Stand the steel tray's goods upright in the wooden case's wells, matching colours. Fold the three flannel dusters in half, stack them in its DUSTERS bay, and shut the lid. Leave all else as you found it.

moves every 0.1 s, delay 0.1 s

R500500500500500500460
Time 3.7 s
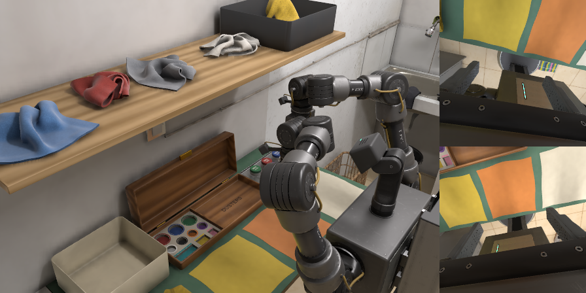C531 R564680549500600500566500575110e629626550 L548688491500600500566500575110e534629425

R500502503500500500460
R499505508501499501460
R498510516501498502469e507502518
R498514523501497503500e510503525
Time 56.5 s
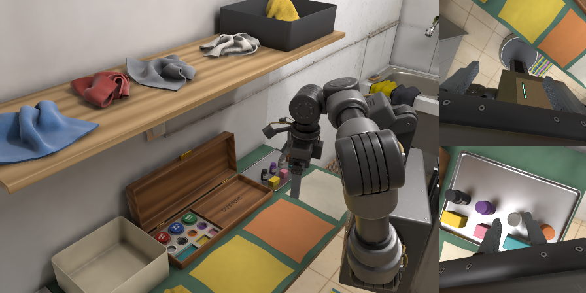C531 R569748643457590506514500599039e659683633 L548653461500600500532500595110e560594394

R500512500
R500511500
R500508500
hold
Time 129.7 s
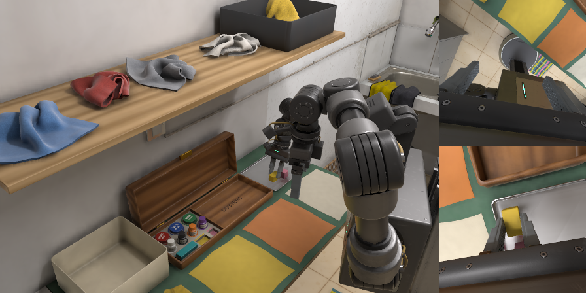C531 R555749608483597481425500566026e625670637 L548653461500600500532500595110e560594394

R485490484
R480495479
R475498473
R471499468e461490492
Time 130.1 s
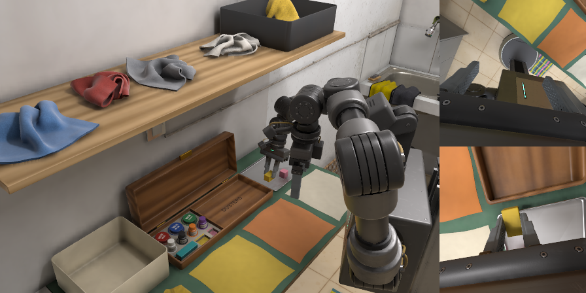C531 R547747599483597481425500566026e614667635 L548653461500600500532500595110e560594394

R468500465e458490490
R467500464e457492487
R467500463e456495484
R467499464e457495482
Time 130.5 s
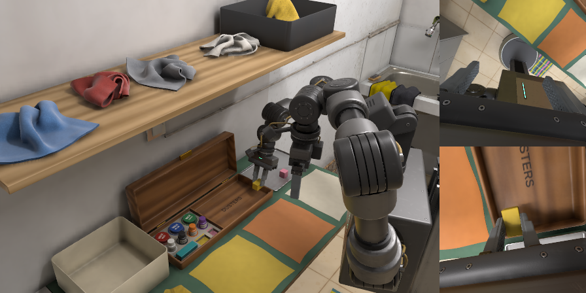C531 R534747584484597481425500566026e595664629 L548653461500600500532500595110e560594394

R468499464e458495479
R469500464
R469500464
R468499463
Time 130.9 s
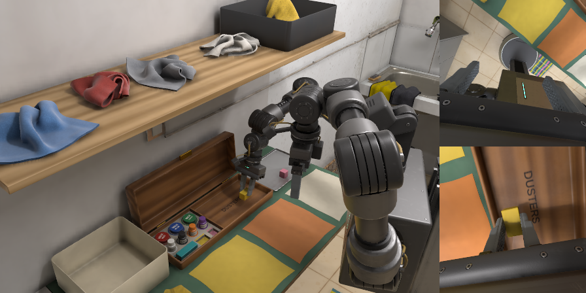C531 R520747568484597481425500566026e577662619 L548653461500600500532500595110e560594394

R469499463
R469499462e465498469
R470500462e467498467
R470500462e469500466
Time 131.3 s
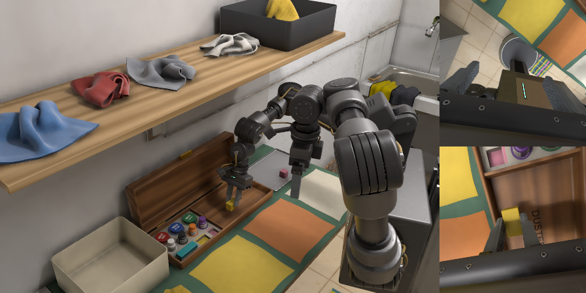C531 R507747552484597481425500566026e562662605 L548653461500600500532500595110e560594394

R471500462e470500463
R471499462
R472500463
R473500464
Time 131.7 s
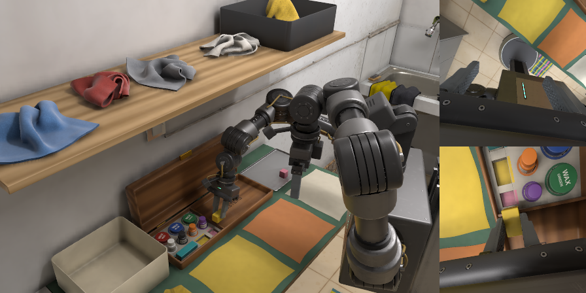C531 R494747535484597481425500566026e549663588 L548653461500600500532500595110e560594394

R476500468
R480500474
R484502480
R488504485
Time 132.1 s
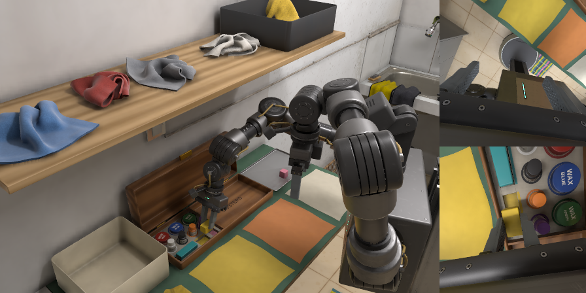C531 R485747523484597481425500566026e543664575 L548653461500600500532500595110e560594394

R494506492
R498507497
hold
R500501500
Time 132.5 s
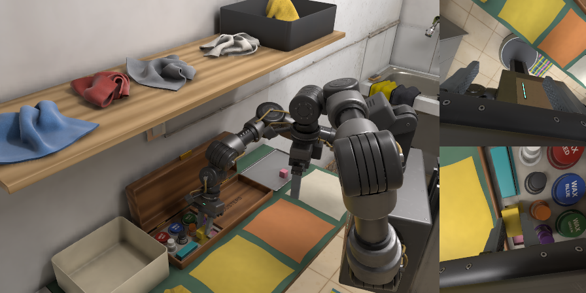C531 R484750521483597481425500566026e542666572 L548653461500600500532500595110e560594394

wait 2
R500501500
R499503500
R499504500
R500505500
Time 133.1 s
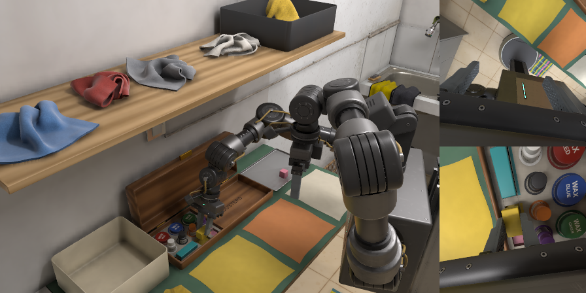C531 R483751521483597481425500566026e541667572 L548653461500600500532500595110e560594394

R501505500
R501505500
R500505500
R500505500
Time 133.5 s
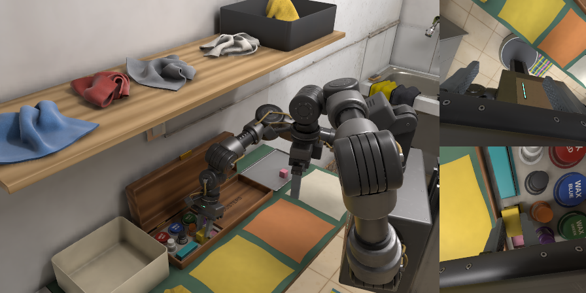C531 R483753521483597481425500566026e541669572 L548653461500600500532500595110e560594394

R500505500
R500505500
R500504500
R500504500
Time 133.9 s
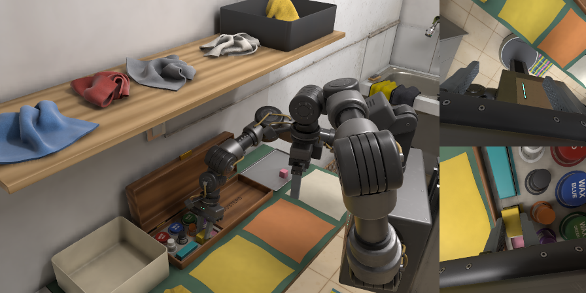C531 R483755521483597481425500566026e541670572 L548653461500600500532500595110e560594394

R500505500
R500505500e500500500
R500505500
R501504500
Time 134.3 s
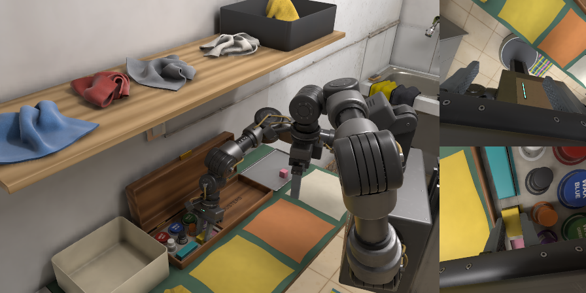C531 R483757521483597481425500566026e541671571 L548653461500600500532500595110e560594394

R501504500
hold
R500501500
hold
hold
R500501500500500500510
R500501500500500500506
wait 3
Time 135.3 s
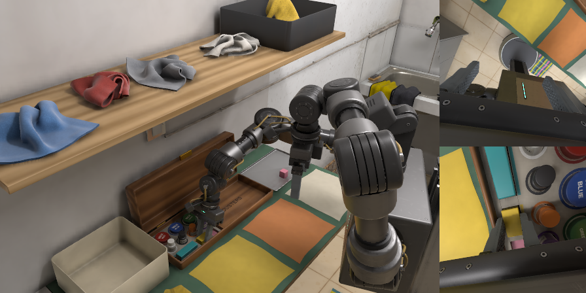C531 R483758521483597481425500566026e541671571 L548653461500600500532500595110e560594394

hold
hold
hold
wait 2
R500494500
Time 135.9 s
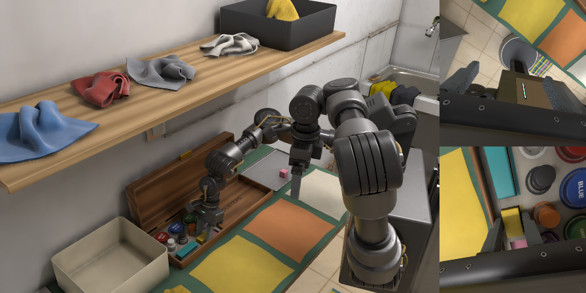C531 R483758521483597481425500566032e541672571 L548653461500600500532500595110e560594394

R500488500
R501481500
R502478502
R504479505
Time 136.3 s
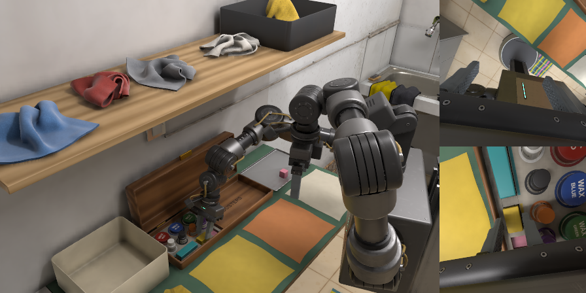C531 R484753521483597480425500566032e541669572 L548653461500600500532500595110e560594394

R508485510
R512491517
R516496522
R522499529e517494533
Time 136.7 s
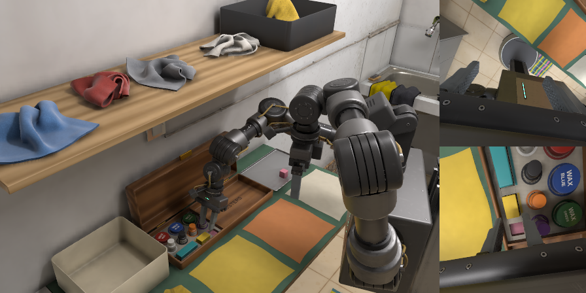C531 R488747528483597481425500566032e545664580 L548653461500600500532500595110e560594394

R526500534
R529499537
R530500539
R530500539
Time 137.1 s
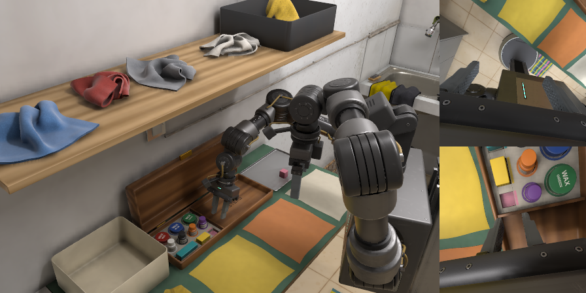C531 R500747543483597481425500566032e555663597 L548653461500600500532500595110e560594394

R530500539e531497536
R530500538e533497534
R530500539e535499533
R531500539e536502531
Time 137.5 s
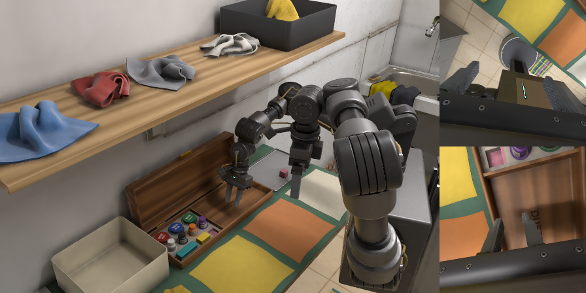C531 R513747560483597481425500566032e569662613 L548653461500600500532500595110e560594394

R531500538500500500511e537502528
R531500537e539501526
R532500537e541501524
R532500536500500499500
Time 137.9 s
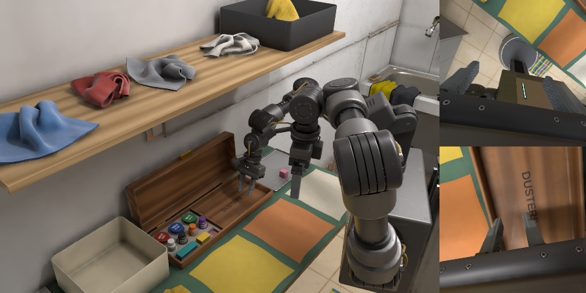C531 R526747577482596480425500566043e586663625 L548653461500600500532500595110e560594394

R533500536
R533500537
R533500537
R534500536
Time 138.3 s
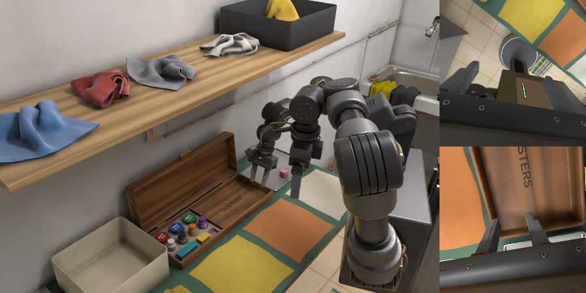C531 R540747592483597480425500566043e605666633 L548653461500600500532500595110e560594394

R534500535e545504510
R534500535
R533499535
R532500533
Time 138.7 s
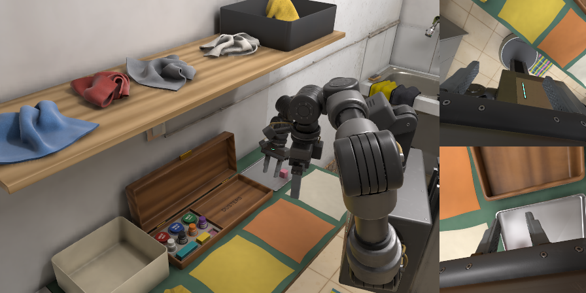C531 R555747608483597480425500566043e625669636 L548653461500600500532500595110e560594394

R530501532
R525501527
R521502522
R516505516
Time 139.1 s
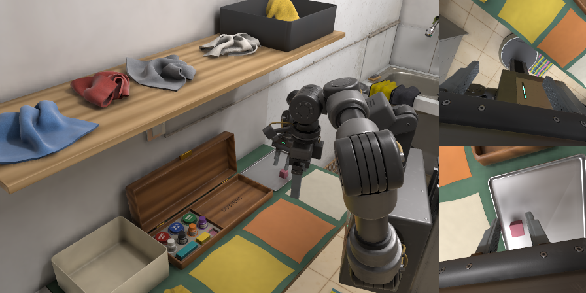C531 R566747620483596480425500566043e638673637 L548653461500600500532500595110e560594394

R511509511
R505511506
R502510502
R500506500
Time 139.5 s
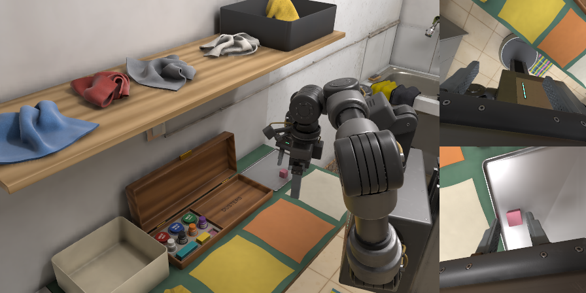C531 R569751623483597480425500566043e640676637 L548653461500600500532500595110e560594394

hold
hold
hold
R500503500
R500507500
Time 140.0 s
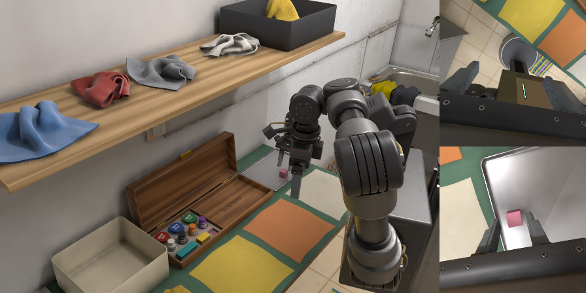C531 R569752623483597481425500566043e640676637 L548653461500600500532500595110e560594394

R500510500
R500512500
R500511500
R500508500
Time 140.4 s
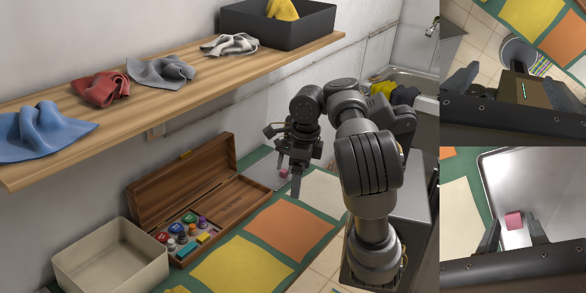C531 R569757623483597480425500566043e640677637 L548653461500600500532500595110e560594394

R500504500
hold
hold
R500499500500500500478
hold
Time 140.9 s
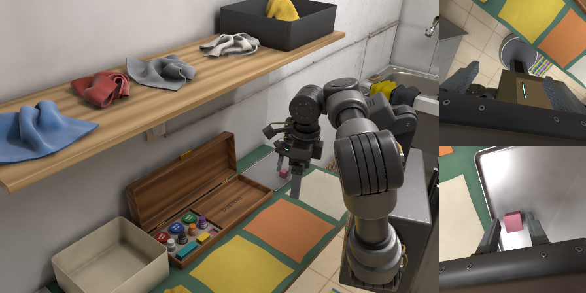C531 R569758623483597480425500566043e640677637 L548653461500600500532500595110e560594394

R500500500
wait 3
R500500500500500500494
hold
hold
R500495500
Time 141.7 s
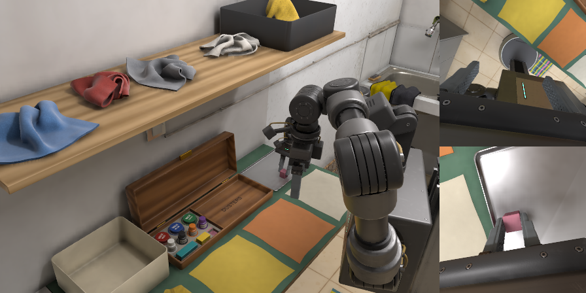C531 R569758623483597480425500566027e640677637 L548653461500600500532500595110e560594394

R500488500
R499481498
R498477496
R494479493e495490500
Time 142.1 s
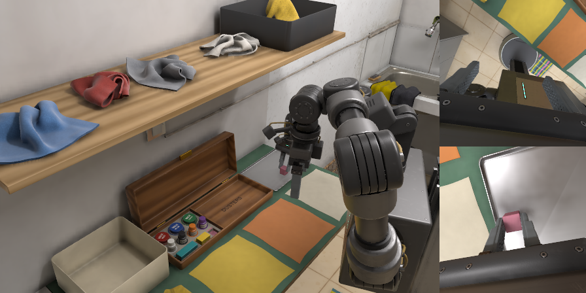C531 R568751622483597481425500566027e640676637 L548653461500600500532500595110e560594394

R489483489
R484490483
R479496477
R473498471
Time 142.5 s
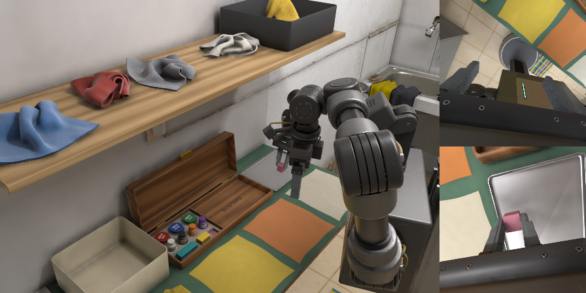C531 R562746615483597481425500566027e633671637 L548653461500600500532500595110e560594394

R469499467
R467500464e459487496
R466500463
R467499463
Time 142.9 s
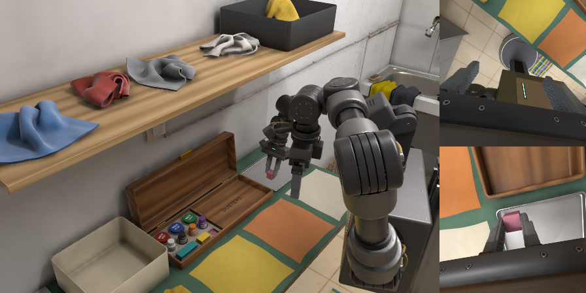C531 R548746600484597481425500566027e615666635 L548653461500600500532500595110e560594394

R467499463
R467499463
R467500462e455492484
R467499462e456492481
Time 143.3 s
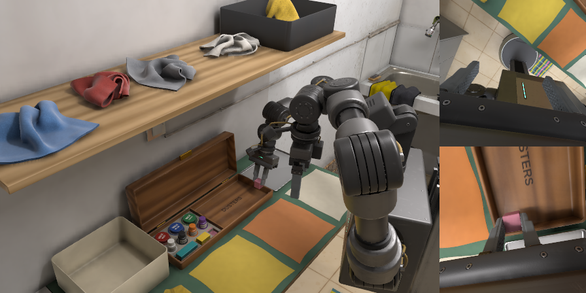C531 R536746586484597481425500566027e601664631 L548653461500600500532500595110e560594394

R467499462e457494479
R468499462e458498477
R469500462e459499475
R469500461e461499473
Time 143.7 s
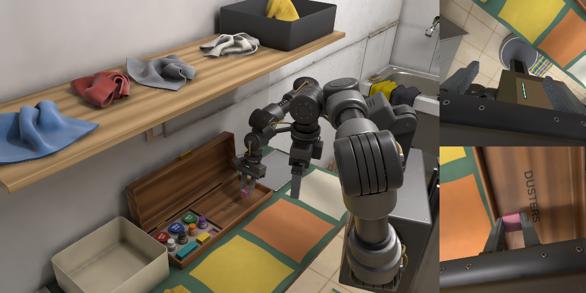C531 R520746568484597481425500566027e577662619 L548653461500600500532500595110e560594394

R469500461e462499470
R469499461e464499468
R470499460e466499466
R471500461e469501466
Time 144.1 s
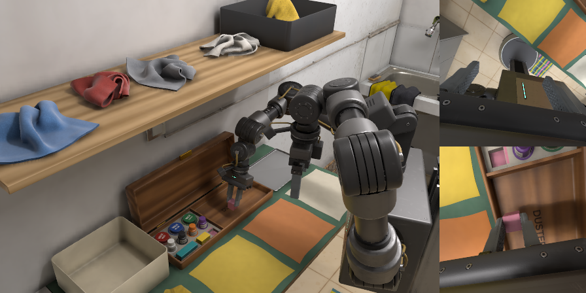C531 R507746551484597480425501566027e561661605 L548653461500600500532500595110e560594394

R471500463e471502465
R474499467e476499467
R478499471
R483501478
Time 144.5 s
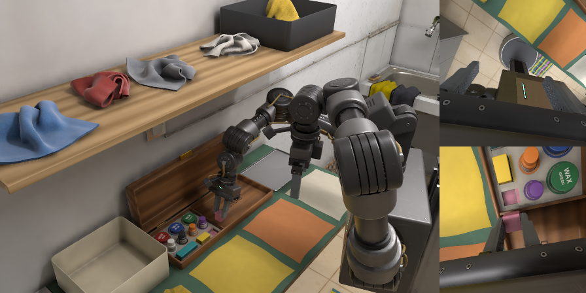C531 R496746536484597480425500566027e551662590 L548653461500600500532500595110e560594394

R488503484
R493505491
R497506496
R499505499
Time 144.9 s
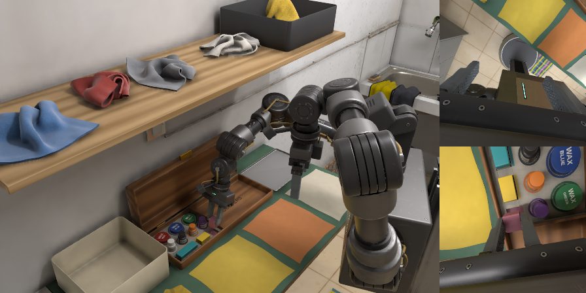C531 R493748531483597480425500566027e547664585 L548653461500600500532500595110e560594394

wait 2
R500499500
hold
R500502500
R499504499
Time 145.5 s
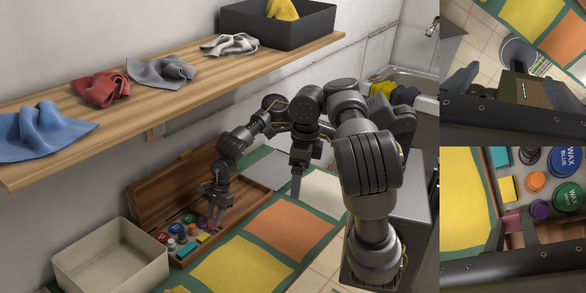C531 R492749531483597480425500566027e547664585 L548653461500600500532500595110e560594394

R499505499
R500505500
R500505501
R500506501
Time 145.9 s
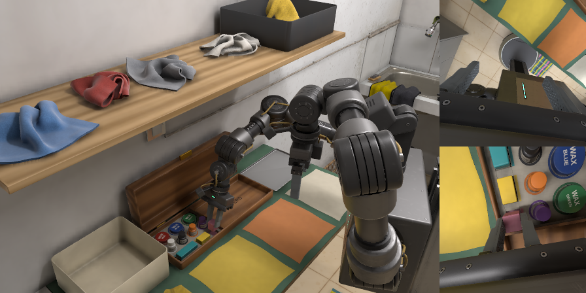C531 R492751531483597481425500566027e547666585 L548653461500600500532500595110e560594394

R500506500
R501505499
R500504500
R500505500
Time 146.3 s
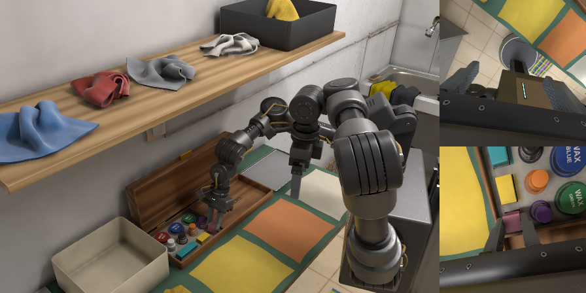C531 R492753531483597480425500566027e547667585 L548653461500600500532500595110e560594394

R500505500
R500505500
R500505500
R501505500
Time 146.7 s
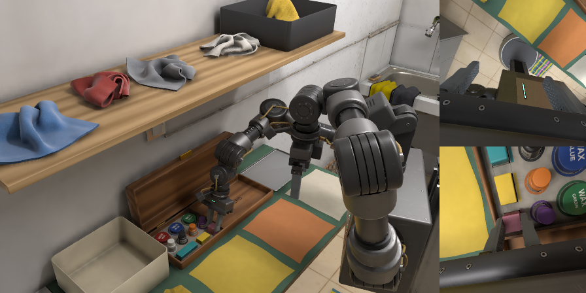C531 R492755531483597480425500566027e546669584 L548653461500600500532500595110e560594394

R501505500
R500505500
R500503500
R500500500
